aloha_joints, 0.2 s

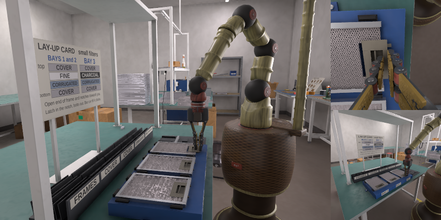R joints 9 -13 53 104 1 36 -49, 428 -61 815, -1 2 -100, -62 78 2, 7. Torso joints 114. Base. Camera 1150 582 1152, -63 -76 -17, -77 64 -2
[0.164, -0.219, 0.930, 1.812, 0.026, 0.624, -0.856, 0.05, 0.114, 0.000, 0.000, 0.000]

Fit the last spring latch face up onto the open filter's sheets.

[0.169, -0.206, 0.927, 1.798, 0.019, 0.630, -0.849, 0.00, 0.114, 0.000, 0.000, 0.000]
